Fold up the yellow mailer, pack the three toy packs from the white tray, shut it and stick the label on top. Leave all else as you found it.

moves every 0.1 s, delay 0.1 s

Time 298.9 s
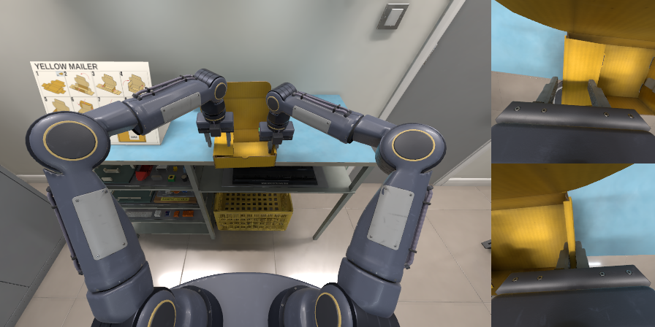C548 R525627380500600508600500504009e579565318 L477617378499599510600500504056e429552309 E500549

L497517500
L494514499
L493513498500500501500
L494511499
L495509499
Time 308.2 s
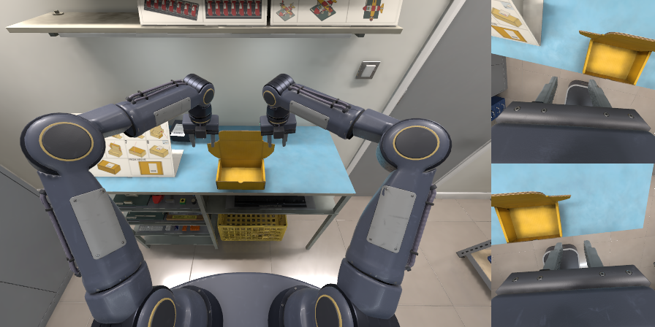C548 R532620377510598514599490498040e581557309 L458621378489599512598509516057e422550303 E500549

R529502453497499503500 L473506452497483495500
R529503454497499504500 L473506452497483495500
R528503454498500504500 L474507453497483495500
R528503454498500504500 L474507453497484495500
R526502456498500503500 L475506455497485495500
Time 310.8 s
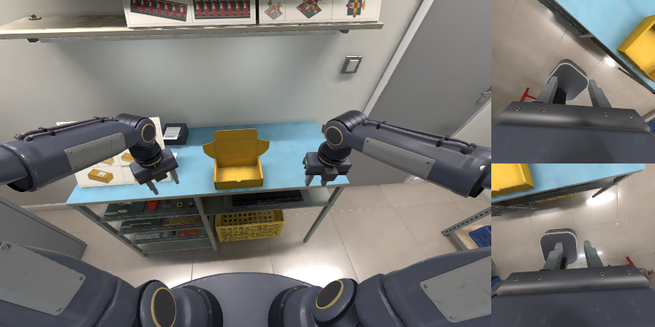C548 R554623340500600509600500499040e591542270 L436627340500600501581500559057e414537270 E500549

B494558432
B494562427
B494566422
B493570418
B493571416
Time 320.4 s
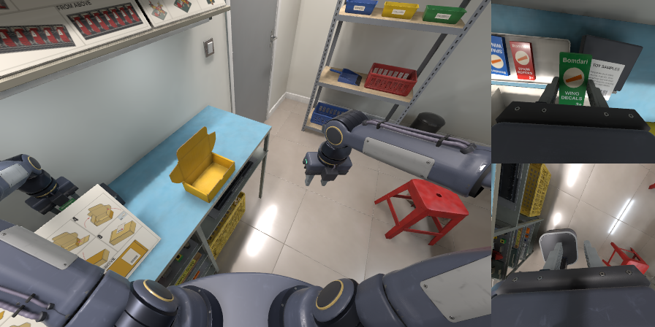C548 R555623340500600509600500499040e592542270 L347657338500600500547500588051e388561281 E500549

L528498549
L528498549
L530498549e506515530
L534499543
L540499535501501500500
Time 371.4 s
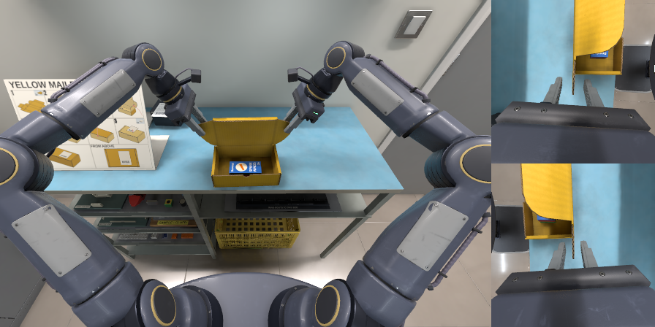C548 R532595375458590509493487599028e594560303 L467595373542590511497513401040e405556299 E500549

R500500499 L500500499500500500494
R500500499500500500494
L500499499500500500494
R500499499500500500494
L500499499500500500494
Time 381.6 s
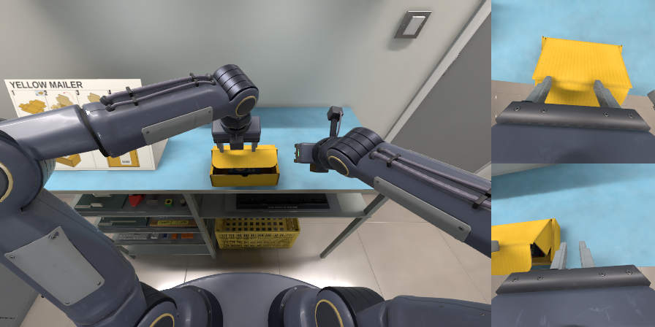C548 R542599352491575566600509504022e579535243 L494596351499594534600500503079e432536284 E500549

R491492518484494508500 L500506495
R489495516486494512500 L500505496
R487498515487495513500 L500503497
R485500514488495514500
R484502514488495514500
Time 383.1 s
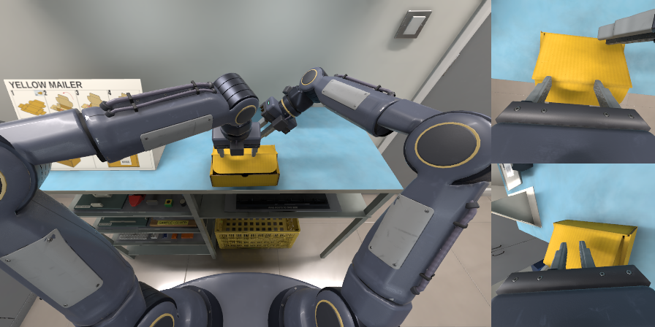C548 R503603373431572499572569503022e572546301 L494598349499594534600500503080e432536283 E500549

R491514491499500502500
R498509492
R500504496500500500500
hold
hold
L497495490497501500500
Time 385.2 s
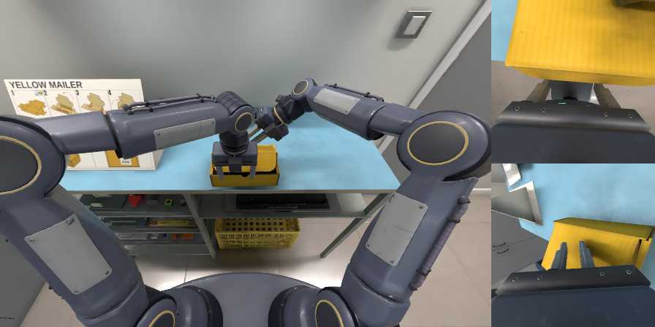C548 R500606371429571498571571502022e572547302 L493614340499600505600501502080e433538290 E500549

R499503497 L500503509
R498505495
R497507494500501500500
R497508493
R497509492
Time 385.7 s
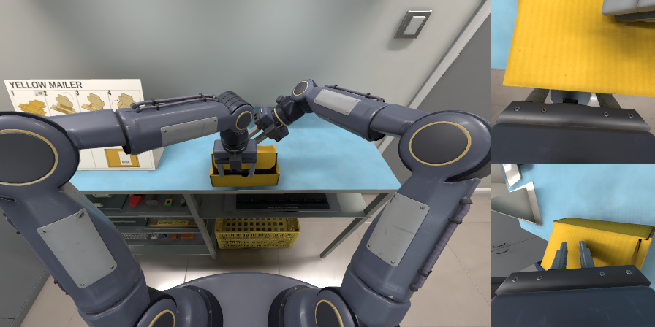C548 R500607370429570500570571502021e572546300 L493616344499600505600501502079e434539293 E500549

R497509492 L500497498
R498508493 L500490492e495499494
R498508494 L500481487502500500500e494496489
R499506495 L500474498503499500500
R499504495 L502474513503500500500
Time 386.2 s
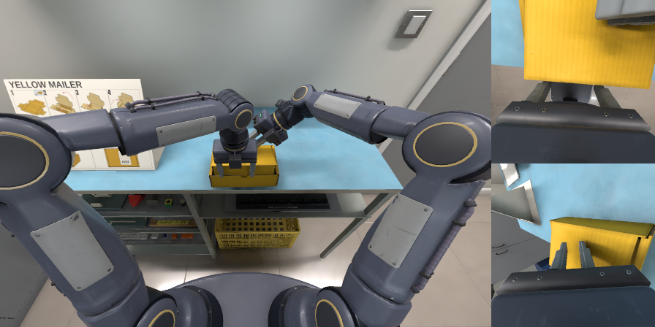C548 R500609368429571500571571502021e573546300 L493612341499600506600501502079e432539290 E500549

R499504497 L503493520
R501502498 L502514517501500500500
R509495499 L501523510
R518487501 L500519503
R527479503 L501515499
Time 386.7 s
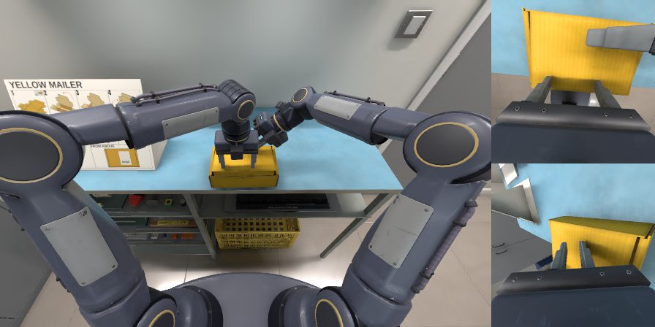C548 R501610367429571499571571501022e573546299 L494612348499600509600500502079e434540294 E500549

R531476504 L500513499
R526479503 L500508499
R519484502 L500501499
R509492500 L500492499
L499481498
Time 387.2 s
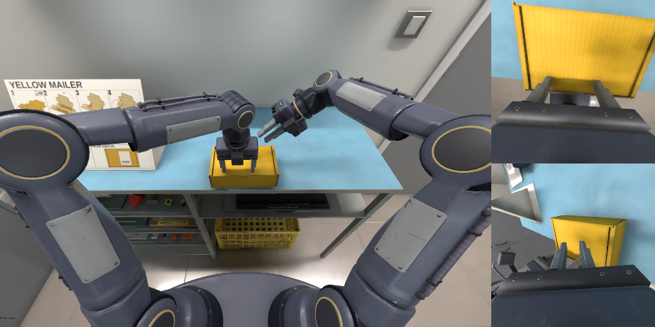C548 R514600369429571499571571501022e577545296 L494617349500600509600500502079e434541295 E500549

L494471497
L488467495
L484469495
L486475495
L491485496
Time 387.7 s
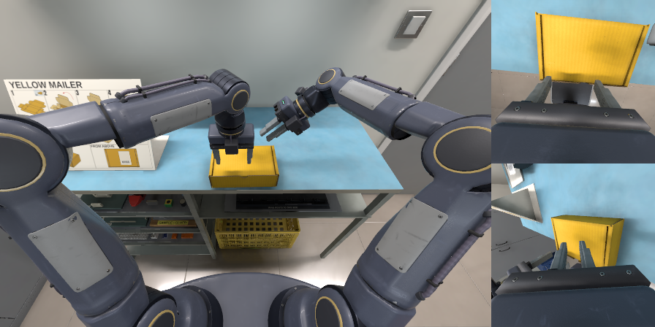C548 R515599369429571499571571501022e577544295 L489602347500600509600500502079e431538289 E500549

hold
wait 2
R500499499
B500500501
B501501509
B503503523
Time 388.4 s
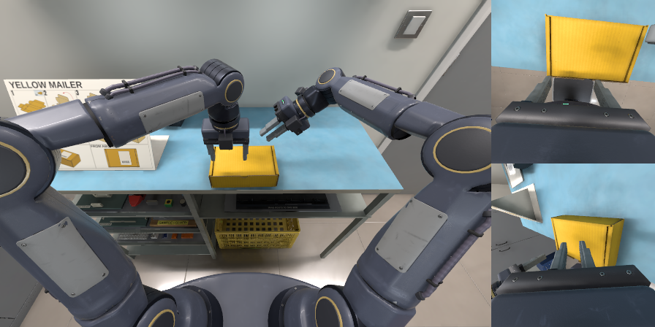C548 R515599369429571499571571501022e577544295 L488600347499600509600500502079e431538288 E500549

B504505540
B506507554
B507508565
B508508571
B507509574
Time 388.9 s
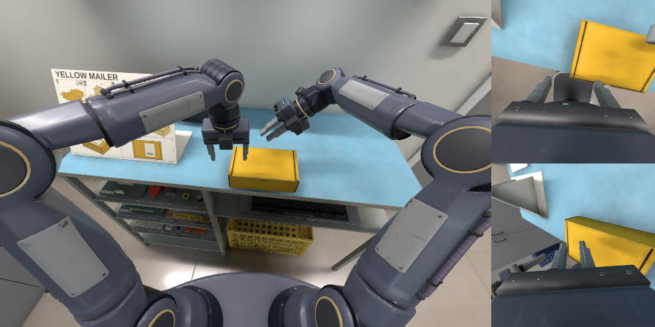C548 R515599370429571499571571501022e577545295 L488600347499600509600500502079e431538288 E500549

B507509571
B507508564
B506506552
B504504537
R501499499500500500500 B502503521
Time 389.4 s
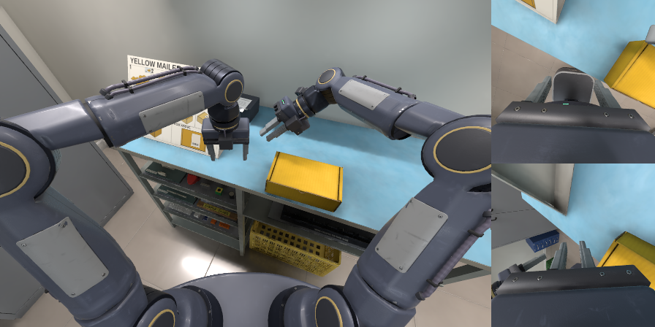C548 R515599369429571499571571501022e577544295 L488600346500600509600500502079e431538287 E500549

hold
hold
hold
hold
hold
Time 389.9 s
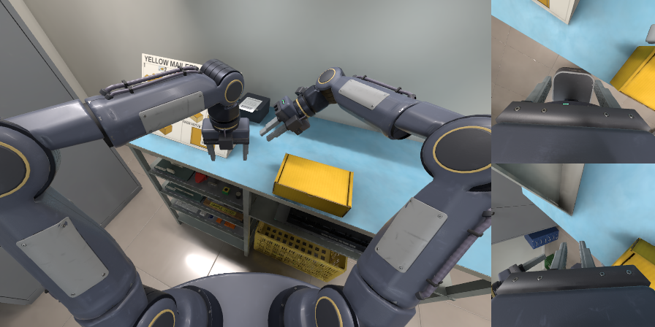C548 R515599370429571499571571501022e577545296 L488600347499600509600500502079e431538288 E500549

R500495507501504503518 L509496501500505499494
R501491517502508506500 L520492503500511498500
R503488525503511509500 L530488505500515497500
R503486530504513511500 L535486506500518496500
R503485531505515511500 L537486506500519495494
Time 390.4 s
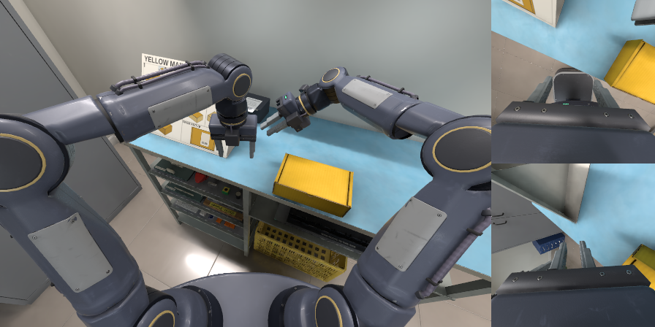C548 R515596376425565507565576497030e578545296 L495597348503600508599498489073e434539292 E500549

R503487531505515511500 L535487505500518496500
R502490531504515512500 L527489504501515497494
R503494533504515512500 L519492503501511497500
R503498532504514511500 L509496501500505498494
R503502532505515511500
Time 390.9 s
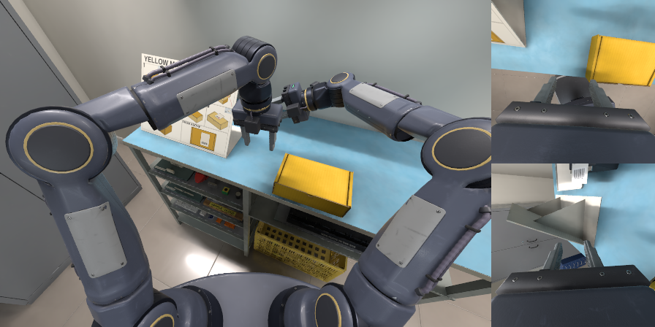C548 R517591393418548532546588488040e580548298 L510592351511599507592492462061e441542300 E500549

R502507533505515512500 L500500499500500500494
R502510532505515512500
R501513531504515512500 L499500499500500500494
R500515528504514511500
R496525524505509509500 L499499499500500500494
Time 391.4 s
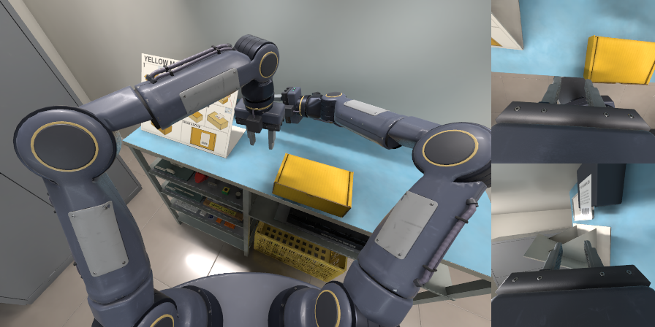C548 R518595410422527556523596486040e585556305 L511591351512599506591491460043e442542300 E500549

R492535519505504508500
R491535514505502506500
R492526508504501504500
R495512502
hold
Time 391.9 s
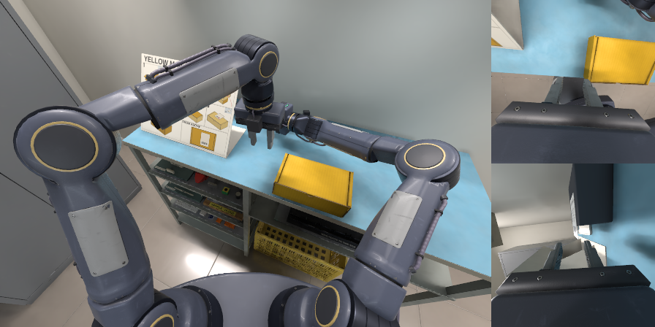C548 R515610419425513565510599491040e593575316 L511591351512599506591491460037e442542300 E500549

R499499499
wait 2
R499499499
hold
R498499499
L499500499
hold
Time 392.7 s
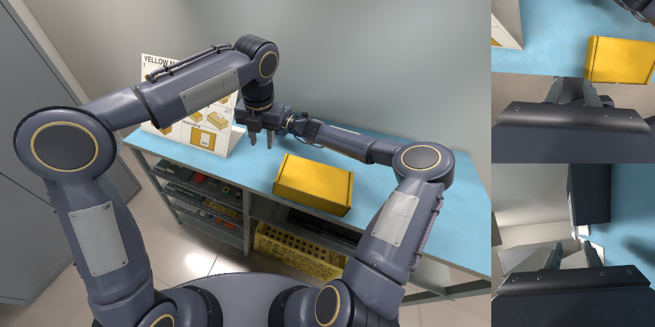C548 R515611420425513565510599492040e594577317 L511591351512599506591491460037e442542300 E500549

hold
hold
R491502506501500502500
R483504513502499503500
R480505515502499503500
R483502513 L499499499
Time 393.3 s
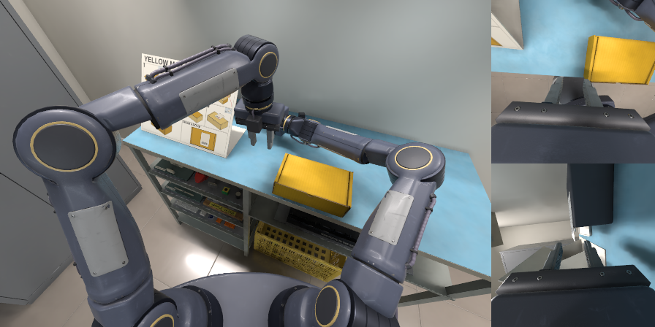C548 R511612423424510565507599493040e592580320 L511591351512599506591491460037e442542300 E500549

R486501511
R487500510
R491500506
hold
hold
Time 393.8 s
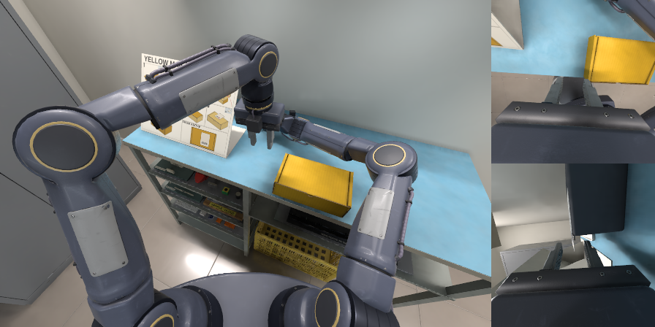C548 R504613428424508564506600494040e585584325 L511591351512599506591491460037e442542300 E500549

R500499498500500500494
hold
hold
R500499499500500500494
hold
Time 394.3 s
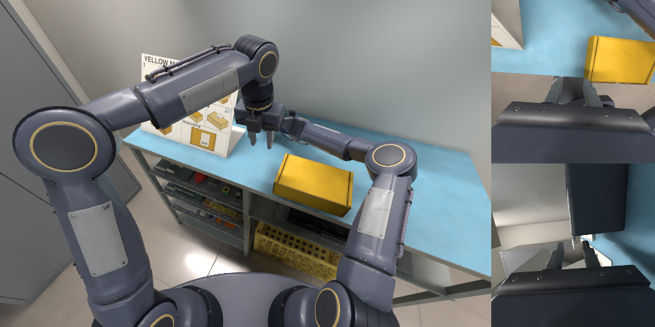C548 R504613428424509565506600494029e585584325 L511591351512599506591491460037e442542300 E500549

R499499499500500500494
hold
R499499499500500500494
hold
R500499499500500500494
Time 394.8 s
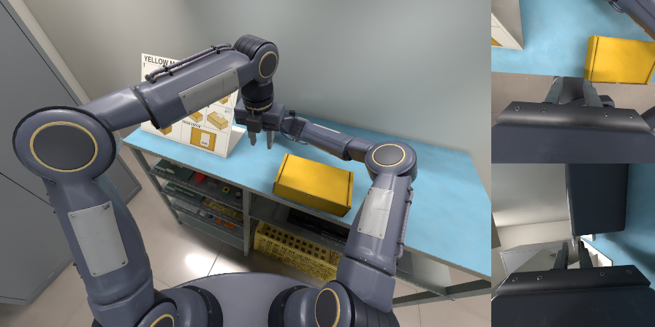C548 R504613428424509565506600494017e585584325 L511591351512599506591491460037e442542300 E500549

hold
R500499499501500500497
hold
R499500499500500500497
hold
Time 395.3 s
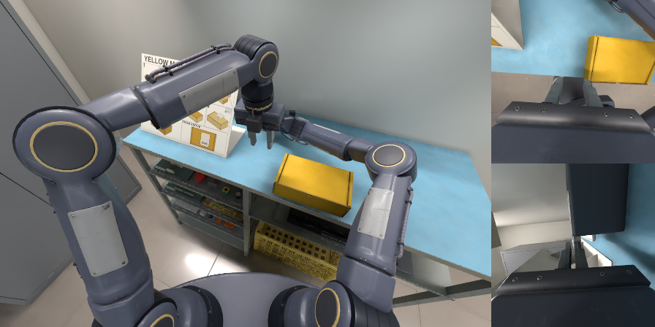C548 R504613428424508565506600495001e585584325 L511591351512599506591491460037e442542300 E500549

hold
hold
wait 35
R500491498
R501482497
R505472494
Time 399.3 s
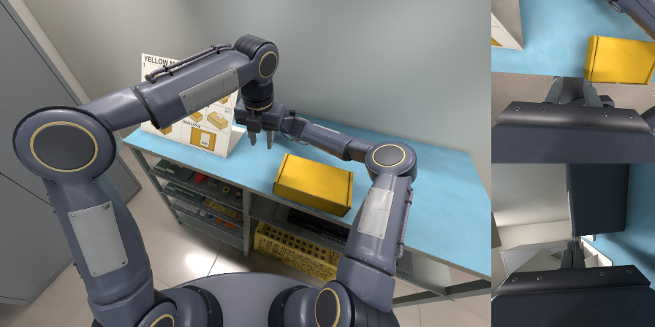C549 R505611428424508565506600494000e585582324 L511591351512599506591491460037e442542300 E500549

R510471489
R519469480
R525470470
R527479460
R524491454500499500500
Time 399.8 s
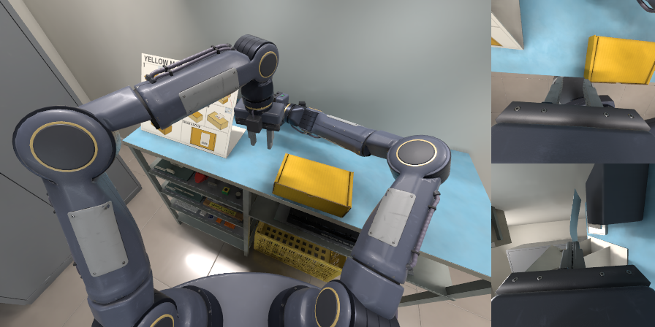C548 R513597419424508565506600494000e593569312 L511591351512599506591491460037e442542300 E500549

R524498450500498499500e526482461
R524499448e522481459
R523499449500498500500e517482458
R524500449500498500500e513482457
R523499449e507480456
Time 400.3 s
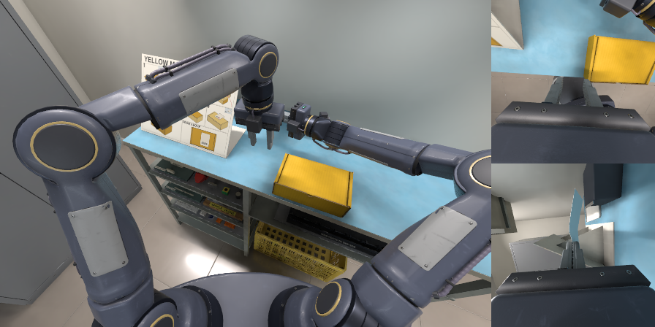C548 R524596396423509564507600494000e603561294 L511591351512599506591491460037e442542300 E500549

R523499449501498500500e501478456
R523500450
R524500449500498500500
R523499449500497500500
R523499449
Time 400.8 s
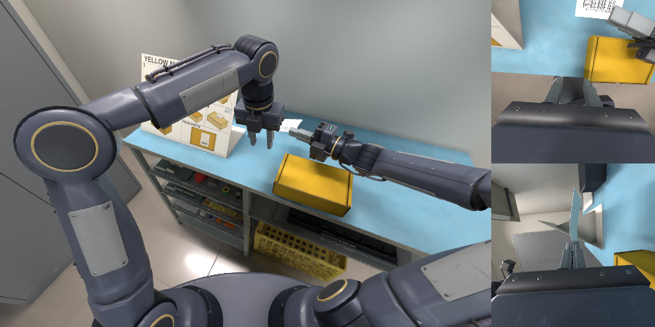C548 R537596371422509562507600495000e602549271 L511591351512599506591491460037e442542300 E500549

R524499449500498500500
R523499450500498500500
R524499449
R523500450500498501500
R523503450500497501500
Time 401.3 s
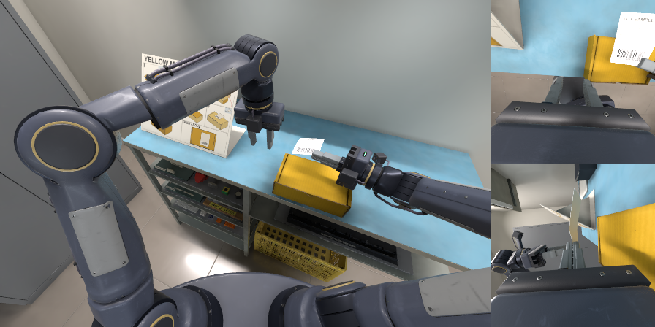C548 R551596343420509560507600494000e579534255 L511591351512599506591491460037e442543301 E500549

R521507456
R514516471
R505522487501499500500
R500517496
hold
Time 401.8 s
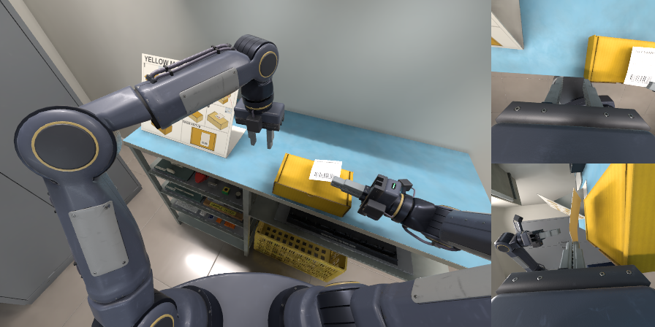C548 R558603328419508558507600495000e580534255 L511591351512599506591491460037e442543301 E500549

hold
hold
hold
hold
R500499500
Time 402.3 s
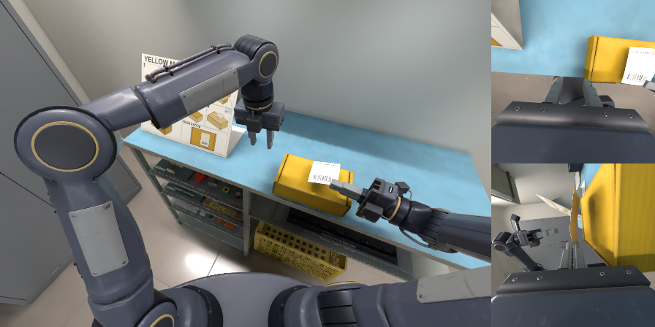C548 R558604328419508558507600495000e582535255 L511591351512599506591491460037e442543301 E500549

R501499500
hold
hold
hold
R499507499 L513501497
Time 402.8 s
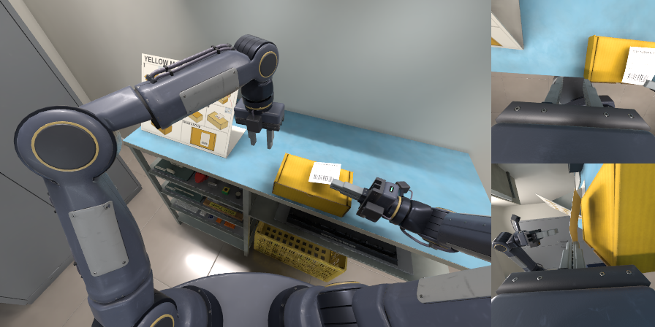C548 R558604328419508558507600495000e582535255 L511591351512599506591491460037e442543301 E500549

R499514499 L529503496
R500518499 L545505494
R500516499 L552505494
R499510498 L556506493
L555506493
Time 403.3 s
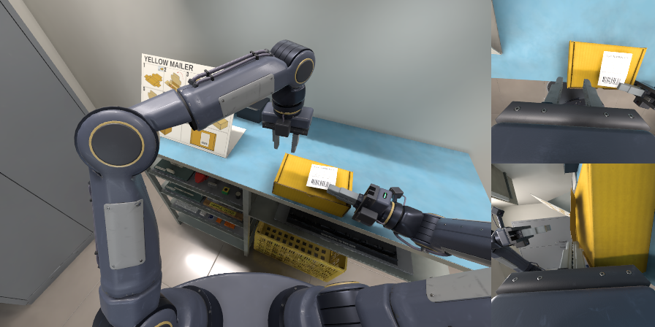C548 R558611328419508558507600495000e590539256 L530593349512599506591492460037e454545305 E500549

L556506493e550519508
L553507493e550522505
L546518494
L537530495
L520538498
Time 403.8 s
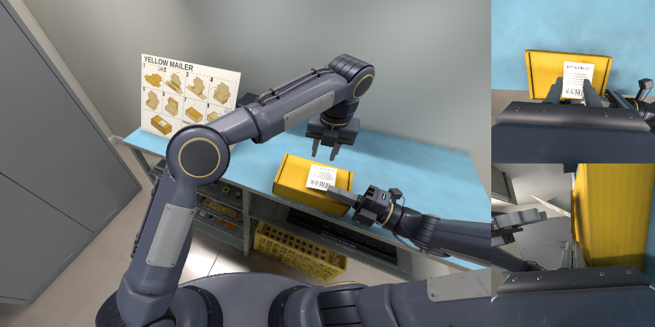C548 R558612328419508558507600495000e590540256 L558602346511599506591492461037e482557308 E500549

L507539499
L499531500
L498522499
L499511499
hold
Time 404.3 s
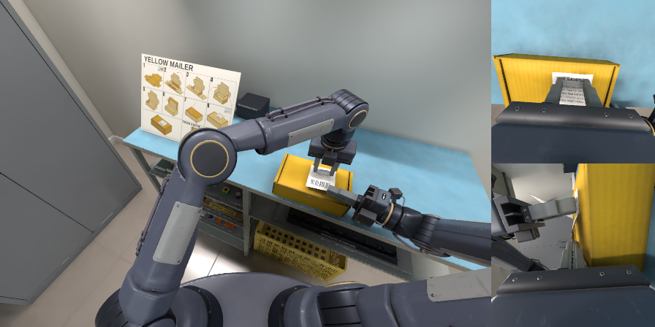C548 R558612328419509558507600495000e590540256 L560615346512599506591491460037e482559311 E500549

hold
R499500499500500500513
hold
hold
hold
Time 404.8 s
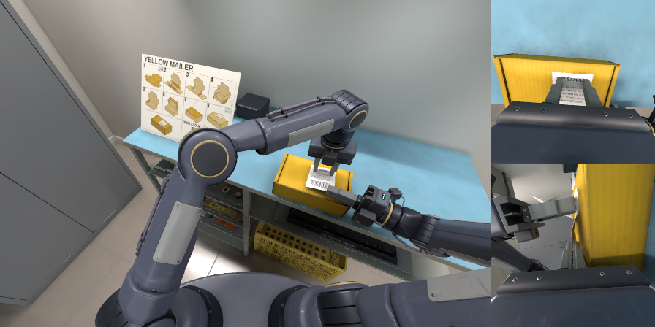C548 R558612328419509558507600495000e591540256 L560615346512599507591492460037e482559311 E500549

hold
hold
R500499500
R500497500
R499496498
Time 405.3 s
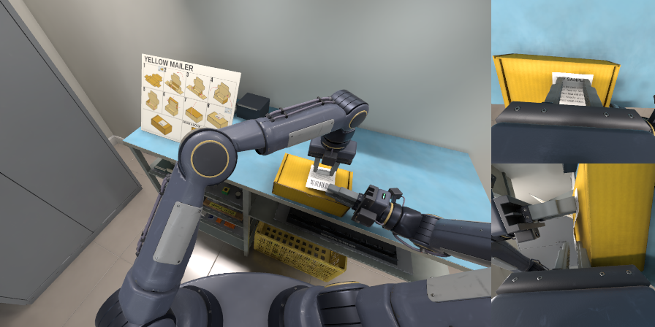C548 R558612328419509558507600495013e590540256 L560615346512599507591492460037e482559311 E500549

R495496489
R493497480
R502495471
R515491468
R526488469
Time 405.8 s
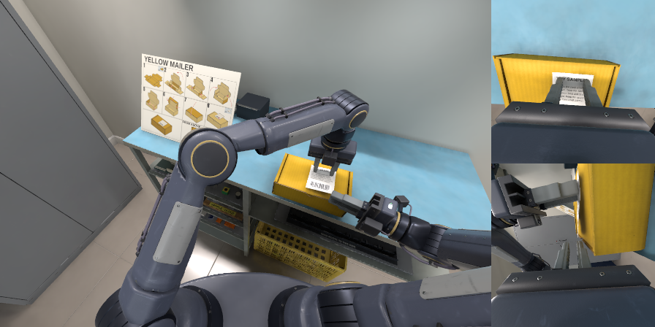C548 R558610319419509558507600495013e584536255 L560615346512599506591492460037e482559311 E500549

R531486470 L499502499
R532486472 L499496499
R531487474 L497490497
R524489480 L492490485
R517492485500499500540 L488494473
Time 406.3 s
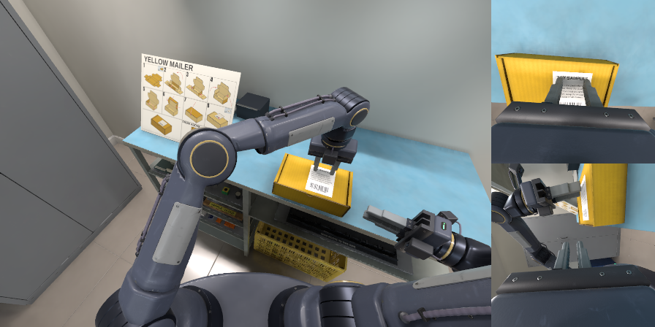C548 R575603305419509558507600495013e578534255 L559613344512599506591491461037e480557309 E500549

R508496491500499500540 L490501478
R502498497500500500540 L495506491
R499499500500500500540 L499509499
R499499500500500500532 L499507499
R499500499 L499497499
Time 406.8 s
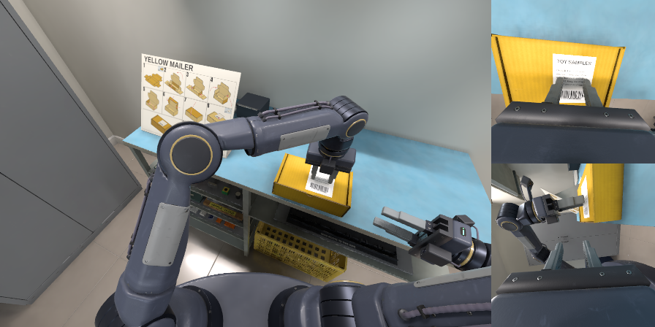C548 R577602303419509558507600495044e579534255 L557615339512599506591491461037e476554308 E500549

L498489496e498500500
L493489484
L488495473
L490502478
L496506491
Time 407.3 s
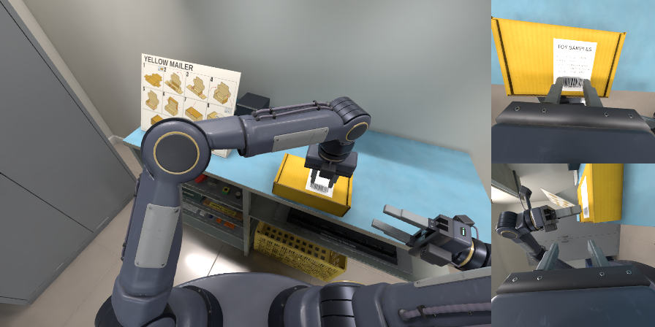C548 R577602303419509558507600495055e579534255 L554613332512599506591491460037e473551307 E500549

L499509499
hold
L498490499
L497472500
L490460505
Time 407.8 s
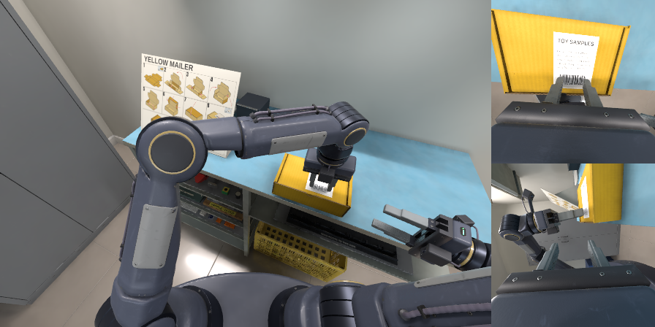C548 R577602303419509558507600495055e579534255 L553610331512599506591491461037e471549305 E500549

L482457511500501500517
L473459518
R499499499 L470465520500500500500
L473473518
L481481512
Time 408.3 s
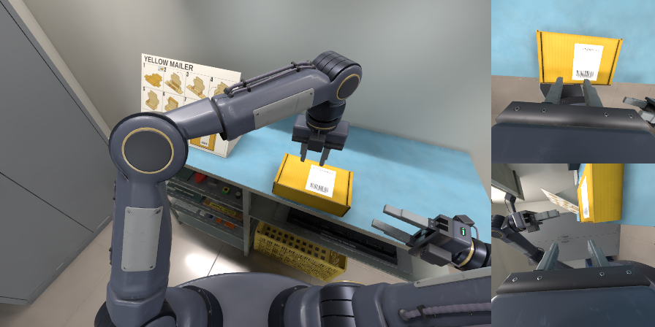C548 R577602303419509558507600495055e579534255 L542592340512599506591491460048e465546304 E500549

L489489506
hold
hold
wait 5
R498499499
hold
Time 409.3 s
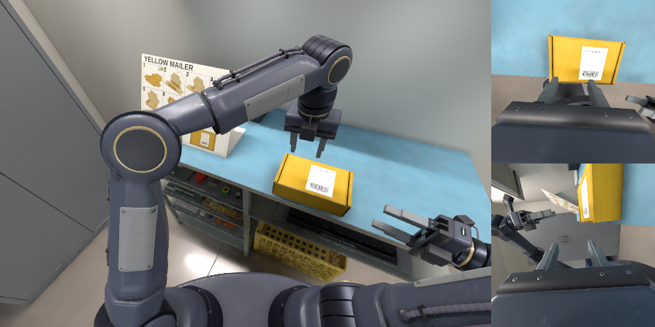C548 R577602303419509558507600495055e579534255 L539589342512599506591491460054e463546303 E500549

hold
hold
hold
hold
hold
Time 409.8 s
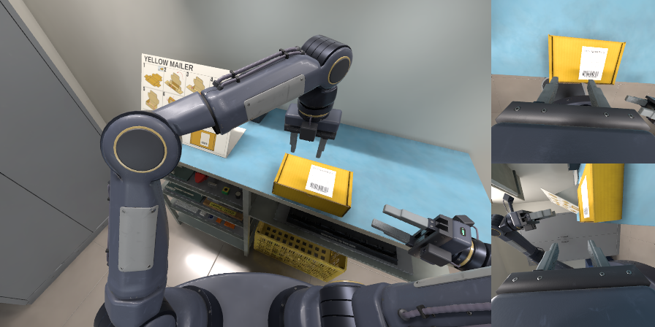C548 R577602303419509558507600495055e579534255 L539589342512599506591491460054e463546303 E500549

hold
hold
hold
hold
hold
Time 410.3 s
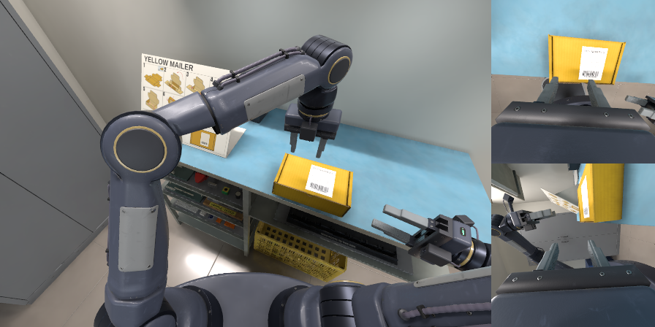C548 R577602303419509558507600495055e579534255 L539589342512599506591491460054e463546303 E500549

done
